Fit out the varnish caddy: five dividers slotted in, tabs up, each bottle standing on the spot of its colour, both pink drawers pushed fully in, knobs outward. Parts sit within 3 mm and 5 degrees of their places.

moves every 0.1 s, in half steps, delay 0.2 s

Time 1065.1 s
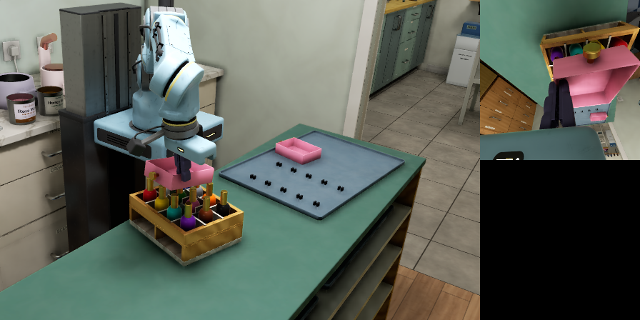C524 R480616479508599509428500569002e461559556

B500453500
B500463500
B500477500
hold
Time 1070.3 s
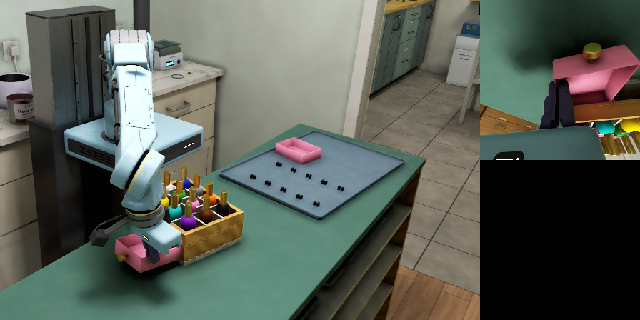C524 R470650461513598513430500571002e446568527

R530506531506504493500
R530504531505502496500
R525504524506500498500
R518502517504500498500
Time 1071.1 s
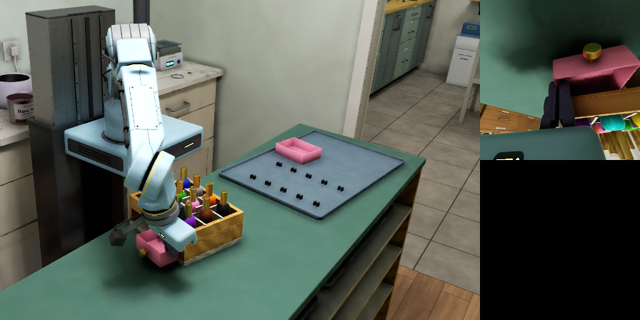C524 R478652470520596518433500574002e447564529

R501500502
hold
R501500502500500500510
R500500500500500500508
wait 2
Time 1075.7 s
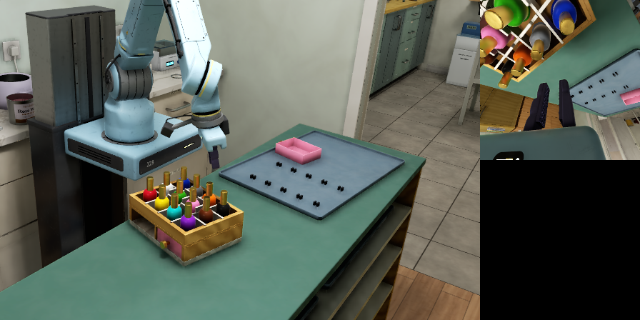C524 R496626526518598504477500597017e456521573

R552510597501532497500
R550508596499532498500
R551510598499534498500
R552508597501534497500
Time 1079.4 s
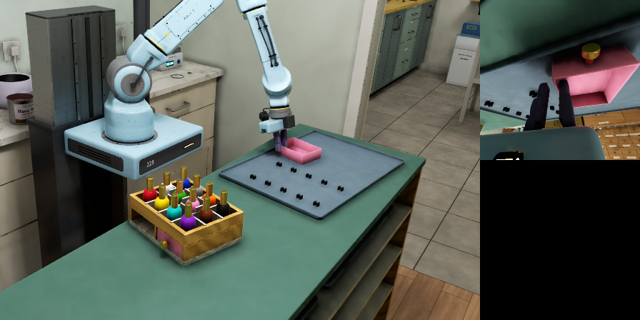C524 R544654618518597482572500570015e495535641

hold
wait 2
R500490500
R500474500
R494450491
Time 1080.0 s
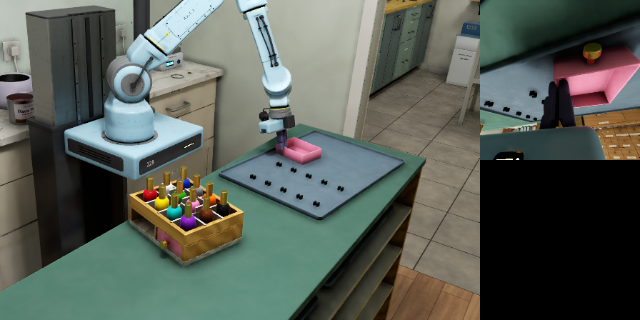C524 R544654618518597481572500570002e495535641

R487428477500498500500
R471428456500492500500
R458446433500488500500
R448466420503482501500
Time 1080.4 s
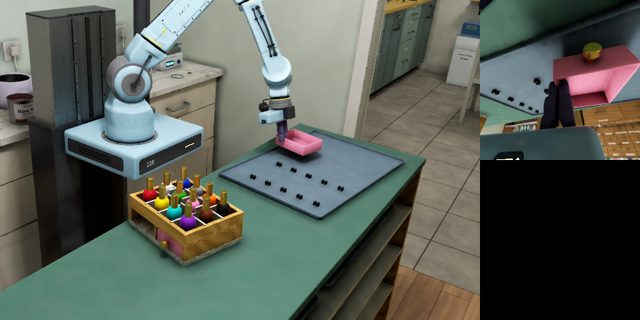C524 R543644616518597482571500570002e488529639

R446476414503478501500
R448482420501476502500
R450484425501474502500e462478433
R454486430501476502500e463484441
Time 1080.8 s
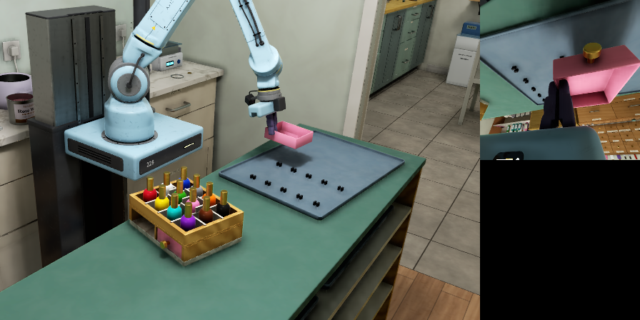C524 R531635598520597486560500580002e476518619

R454486430501476502500
R455486432501476502500
R455486432501476502500
R455486432501476502500
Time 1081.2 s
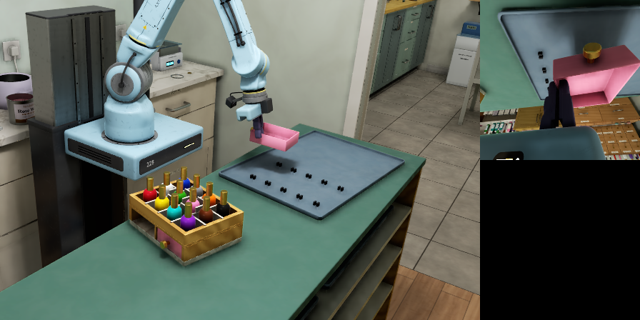C524 R522632585520597490546500589002e470516609

R454486430501476502500
R450484425501474502500
R449484421501472502500
R445482417499470503500
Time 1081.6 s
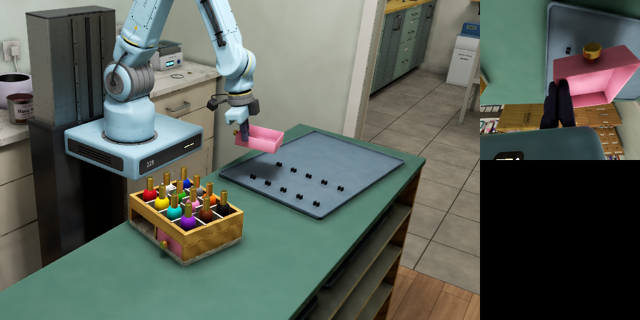C524 R512629570521598494529500596002e460514597

R442482411499470503500
R443482413501470502500
R440482410501468502500
R441482412499468503500
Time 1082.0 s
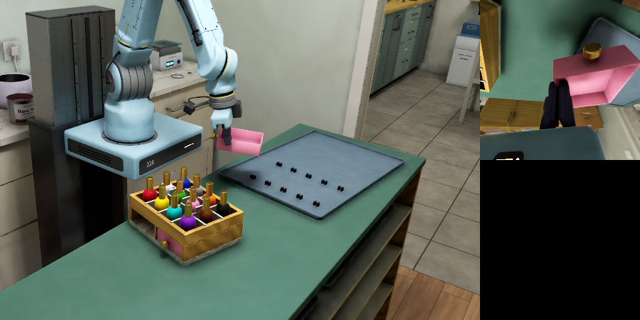C524 R501626552520598498508500600002e451514588

R441482414499468503500
R441482412500468504500
R440482410499470503500
R442482411499470503500
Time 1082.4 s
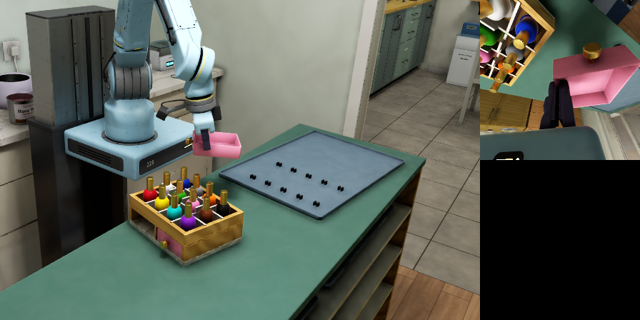C524 R487621531518598503481500598002e442516577

R442482411499468503500
R443484413499468503500
R441482412499470503500
R441482412499470503500
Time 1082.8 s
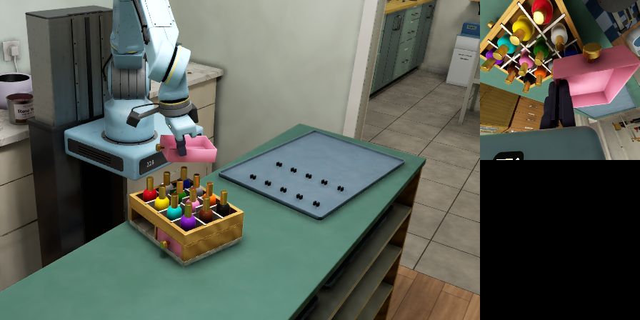C524 R476618514515599506461500592002e438519570

R441482414499470503500
R443484413499472503500
R442484411496474502500
R448498420498480501500
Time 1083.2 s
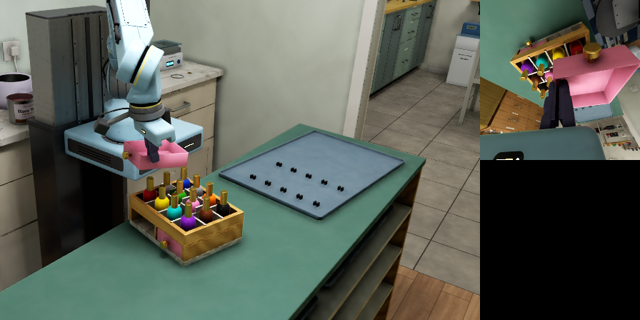C524 R463614495512599509441500581002e432526559

R455518432498486501500
R470550454500492500500
R484582476500496500500
R496600491
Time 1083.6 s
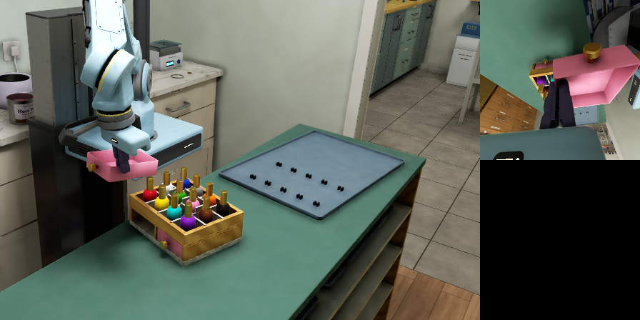C524 R451614478509599509429501571002e427535548

R501608497
R503596501
R502588504
R501566502
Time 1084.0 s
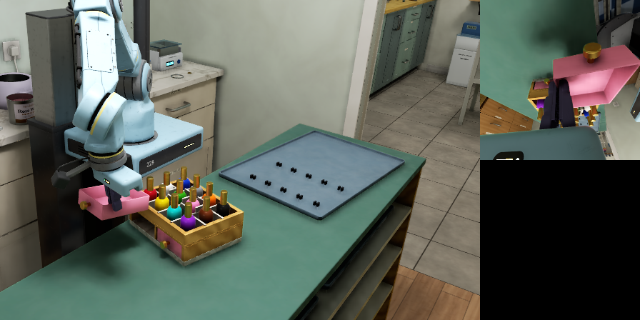C524 R449634474509599509428500570002e426545539

R500540500
R500518500
hold
hold
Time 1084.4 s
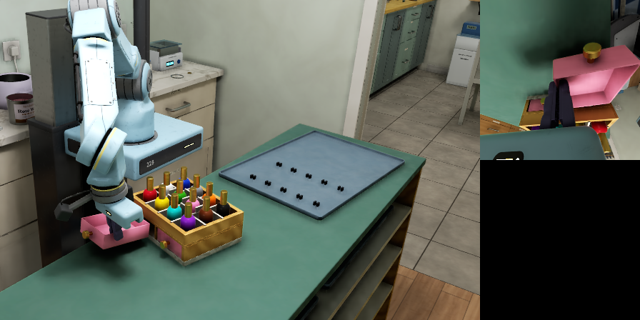C524 R450648474509599509428500570002e426551535

hold
R506500504501500502500
R510500509
R510500509
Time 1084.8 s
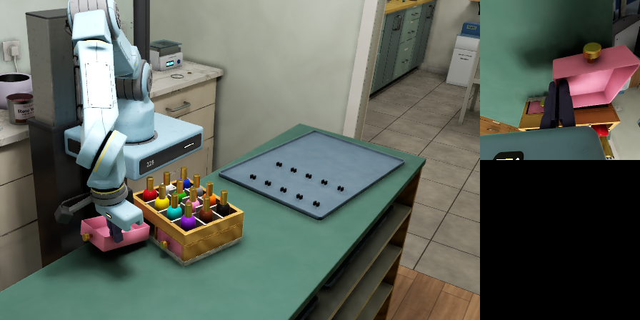C524 R450649474509599509428501570002e426552534

R504500505
R503498501
R504496500
R504496500
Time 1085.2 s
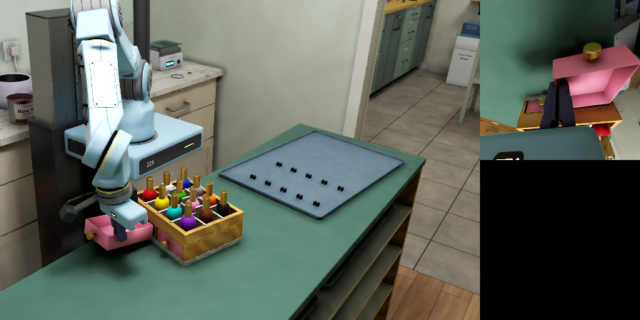C524 R451649476508599509428500570002e427551535

R503498503
R504500505504502498500
R507502506
R508504510505502496500
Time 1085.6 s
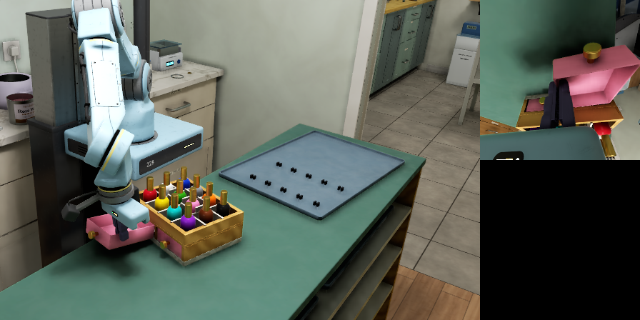C524 R452649476508599509428500570002e428551535

R509506511506504493500
R505504507
hold
hold
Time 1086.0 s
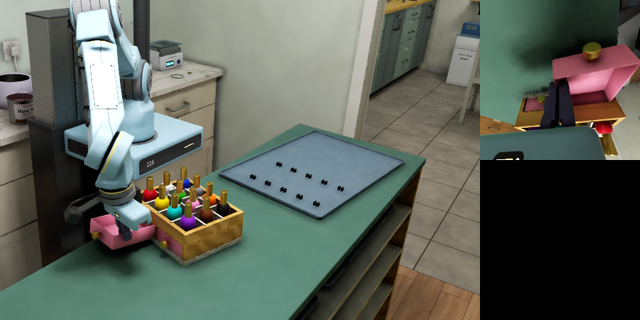C524 R453650478512599512430500571002e427551535

R506504509505502496500
R510506515508506493500
R518508523510506492500
R525506529508504493500
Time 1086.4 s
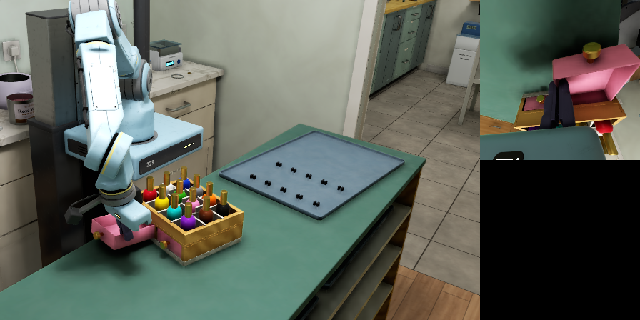C524 R454650479513598514430499572002e427552534

R530506531507504495500
R530504531505504496500
R523504525
R515502516501502497500
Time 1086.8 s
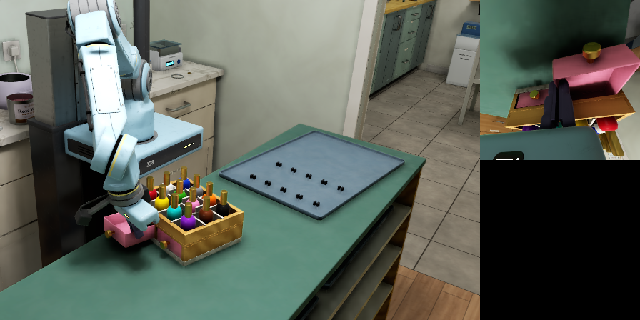C524 R459652484518597518433499574002e426551534

R511502511
R507502506502500499500
hold
R501500502
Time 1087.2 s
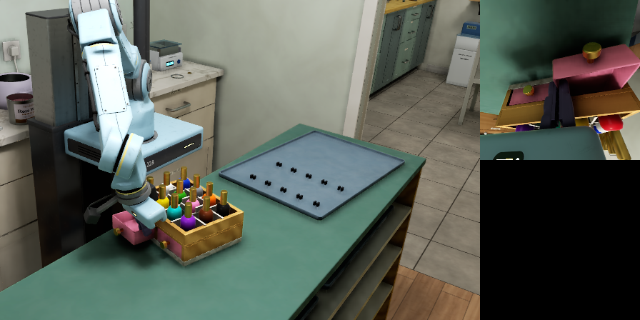C524 R462652488520596519433499574002e427550535

hold
hold
R500500500500500500510
R500500500500500500508
hold
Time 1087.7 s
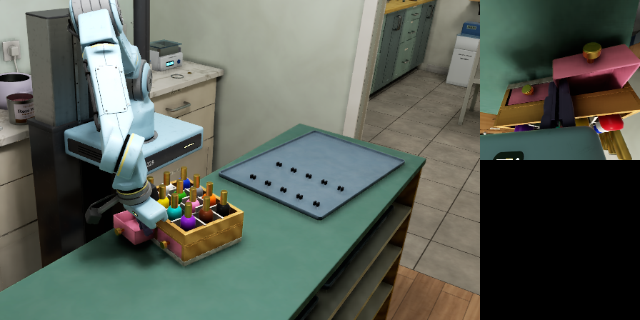C524 R462652488520596519433499574002e427550535

hold
R500492500
R498478501
R489470500498500501500e503478514
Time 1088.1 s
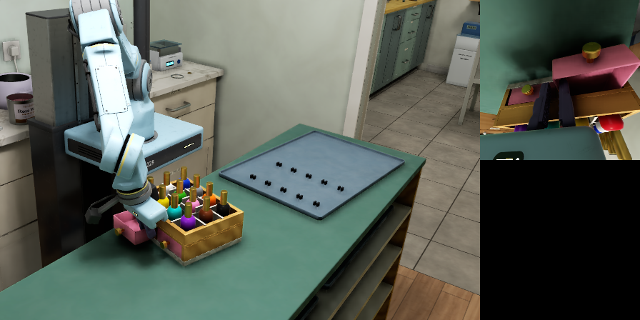C524 R462652488520596519433499574014e427550535

R474474495497500503500e499480513
R454484488494500507500
R427494480489500511500
R425508481489498511500
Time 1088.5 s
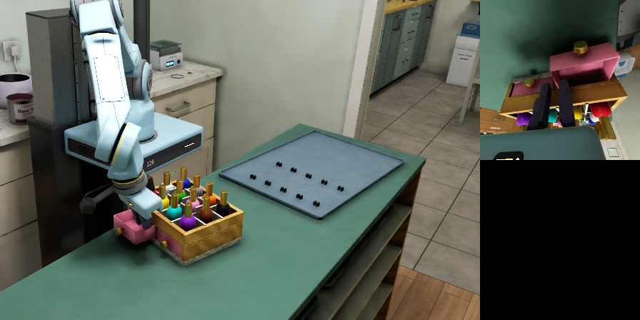C524 R459647487518597517433499574014e427547538

R442522485491498510500
R469534493494498507500
R492538501
R512530513
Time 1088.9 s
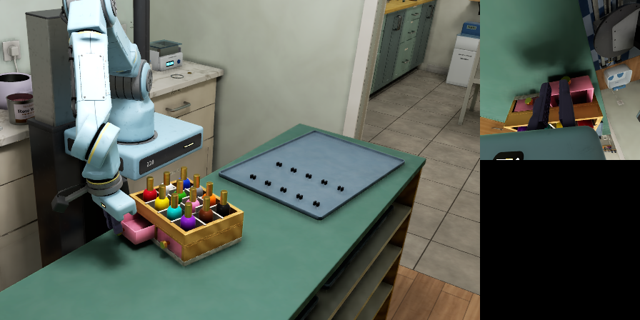C524 R445649483511599511432500573014e423546538

R527514524
R536502531
R540500534
R537500533
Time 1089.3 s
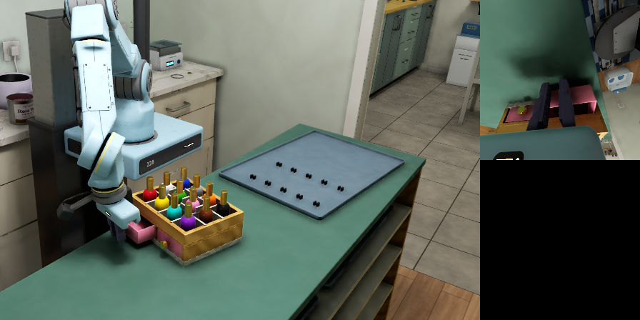C524 R448654487510599510432500573014e424547537

R530500527
R520500518
R510500509
hold
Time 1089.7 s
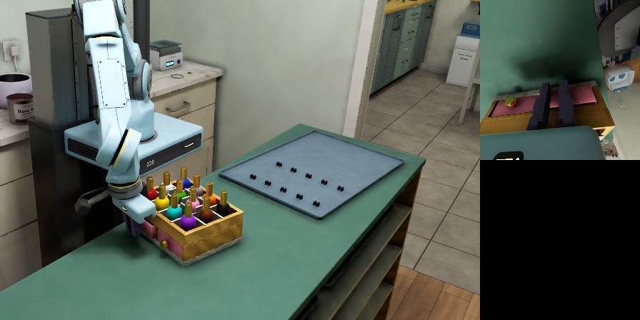C524 R454655492510599510432500573014e428544539

hold
hold
R496496495500500500540
R487486490500500500540
R481460490500500500540
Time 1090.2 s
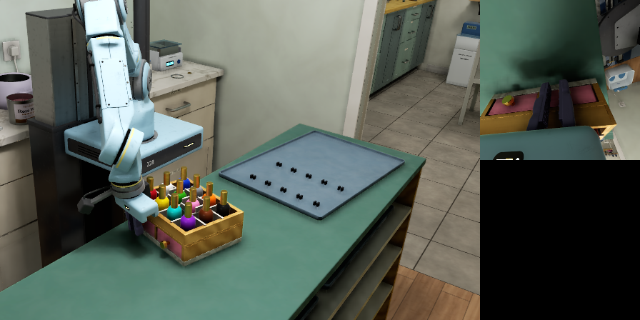C524 R455654493510599510432500573014e429544540

R478434494500500500540
R474412493500500500539
R470400490
R470408490
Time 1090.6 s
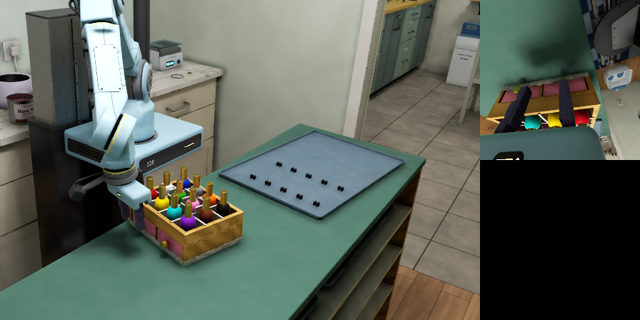C524 R451644491510599510432500573054e427540543

R472418490
R477444492
R487464494
R495484498
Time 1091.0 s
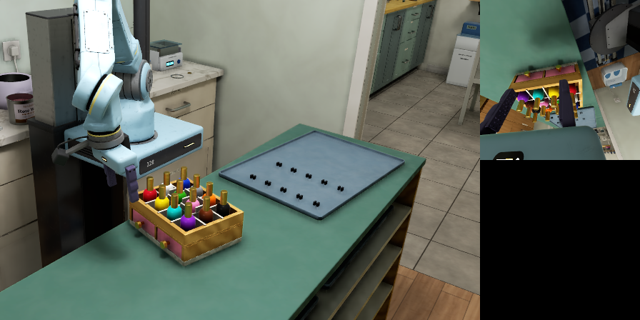C524 R444624489510599510432500573072e423531552

hold
hold
hold
hold
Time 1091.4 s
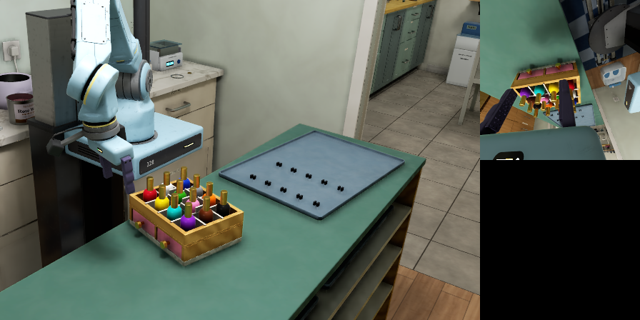C524 R444622489510599510432500573072e422531553

hold
hold
hold
hold
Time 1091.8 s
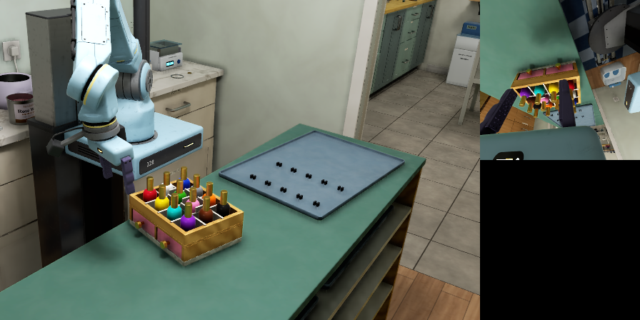C524 R444622489510599510432500573072e422531553

hold
hold
hold
hold
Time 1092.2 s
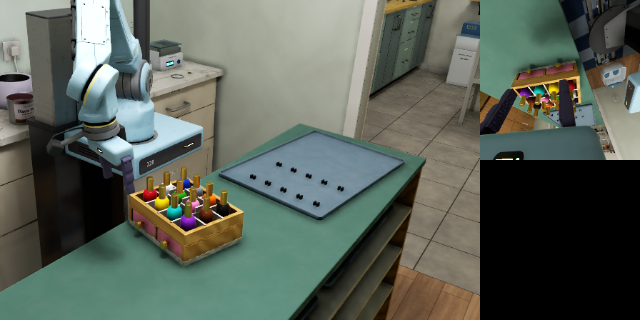C524 R444622489510599510432500573072e422531553

done
